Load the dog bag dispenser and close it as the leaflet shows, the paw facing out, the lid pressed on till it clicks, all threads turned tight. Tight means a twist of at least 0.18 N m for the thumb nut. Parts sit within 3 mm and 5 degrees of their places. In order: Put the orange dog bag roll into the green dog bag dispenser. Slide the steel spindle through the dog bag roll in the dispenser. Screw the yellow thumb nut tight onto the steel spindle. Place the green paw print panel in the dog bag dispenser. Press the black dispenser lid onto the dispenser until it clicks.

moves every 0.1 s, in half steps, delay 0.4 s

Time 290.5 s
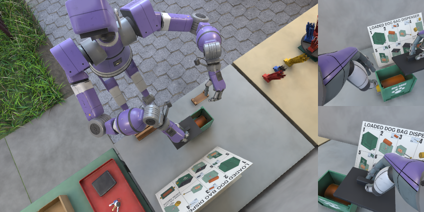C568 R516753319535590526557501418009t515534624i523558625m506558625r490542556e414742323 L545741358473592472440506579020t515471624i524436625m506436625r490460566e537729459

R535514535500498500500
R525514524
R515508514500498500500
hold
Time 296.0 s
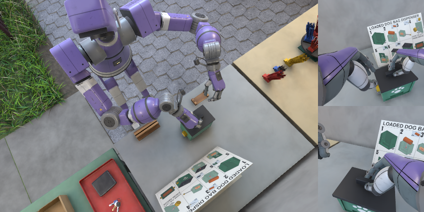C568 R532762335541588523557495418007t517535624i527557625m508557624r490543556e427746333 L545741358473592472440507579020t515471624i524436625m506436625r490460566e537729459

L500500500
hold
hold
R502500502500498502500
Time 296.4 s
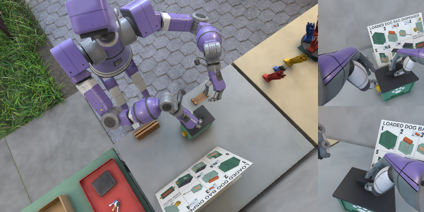C568 R532762335540589523557496418007t517534624i526557625m508557625r490543556e427746333 L545741358473592472440506579020t515471624i524436625m506436625r490460566e537729460

R502496502
hold
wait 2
Rt502520493i496491497m498491496
Rt501500500i500499500m500499500
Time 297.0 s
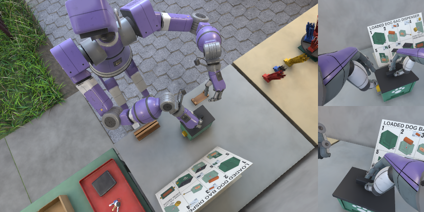C568 R532762335538589523558496418008t516534624i526557625m508557625r490543556e428745333 L545741358473592472440506579020t515471624i524436625m506436625r490460566e537729460

Rt500499500i501501500m500501500
Rt500499500i501501500m500501500
Rt500499499i500502499m500502499
Rt500498499i500502499m500502499
Rt500493500i500509499m500509499r500499504
Rt499490501i499512500m499511500r500498506
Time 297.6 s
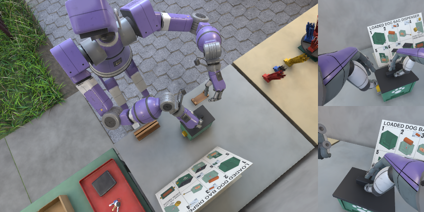C568 R532761335539589523558496418012t516532624i527559626m508559625r490543556e428745333 L545741358473592472440506579020t515471624i524436625m506436625r490460566e537729459

Rt499493501i498509501r500497507
Ri498504501m499504501r500499505
Ri498501500m499501501r500500504
Rr500500502
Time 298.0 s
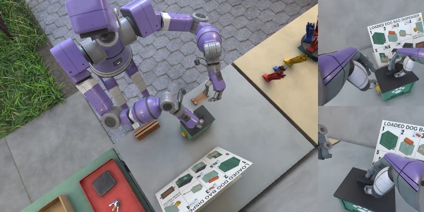C568 R532761335539589523558496419022t516528624i527565625m508565624r490542558e428745333 L545741358473592472440506579020t515471624i524436625m506436625r490460566e537729460

R498492498
R495474497500500502500
R489454495
R482438496
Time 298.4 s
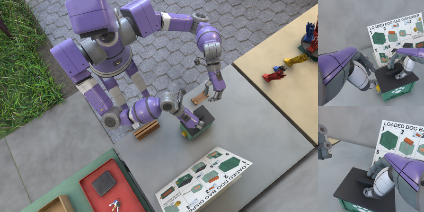C568 R532761335539589523558496419034t515522624i524571626m507571626r490541565e428745333 L545741358473592472440506579020t515471624i524436625m506436625r490460566e537729460

R472438506
R460444522e491484484
R451456534
R452462538e487492487
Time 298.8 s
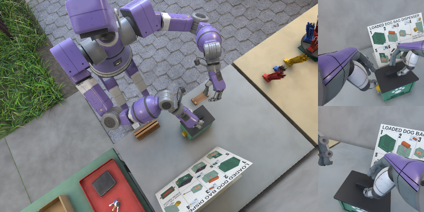C568 R530755334538590523558496419034t515522624i524572625m507571626r490540566e428743332 L545741358473592472440506579020t515471624i524436625m506436625r490460566e537729460

R459470534e488482479
R467476527e488472473
R477486519e490476479
hold
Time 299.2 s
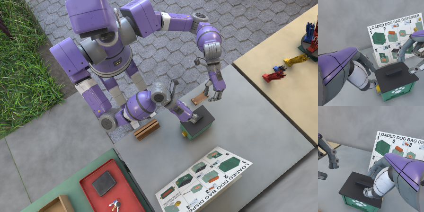C568 R522744339538590523558496419034t515522624i524572625m507571626r490540566e427740329 L545741358473592472440506579020t515471624i524436625m506436625r490460566e537729460

R498498502
hold
hold
hold
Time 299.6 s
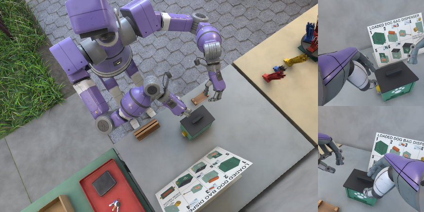C568 R516739344538590523558496418034t515522624i524572625m507571626r490540566e424736324 L545741358473592472440507579020t515471624i524436625m506436625r490460566e537729460

hold
hold
hold
hold
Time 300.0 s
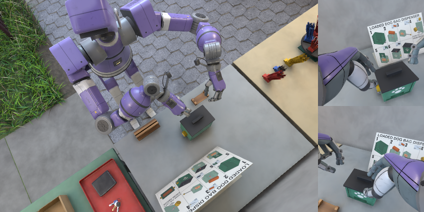C568 R516739344538590523558496419034t515522624i524572625m507571626r490540566e424736324 L545741358473592472440506579020t515471624i524436625m506436625r490460566e537729460

hold
hold
hold
hold
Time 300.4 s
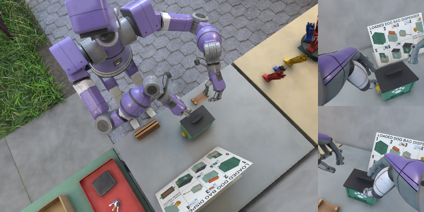C568 R516739344538590523558496419034t515522624i524572625m507571626r490540566e424736324 L545741358473592472440506579020t515471624i524436625m506436625r490460566e537729460

done
